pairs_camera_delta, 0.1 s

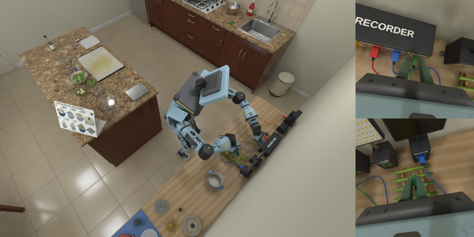R 541 329 1583, 45 79 41, -72 60 -35, 11. L 790 237 1673, 41 78 47, -73 59 -34, 25. Base. Camera 1643, -2 -52 -85

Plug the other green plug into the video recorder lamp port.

R: position x=+12 y=-3 z=+6 grip=-11 | L: position x=+2 y=-43 z=-12 rotation rx=+0.0 ry=-0.1 rz=+0.1 grip=+7 | base forward=+0 left=+0 turn_left=+0.0
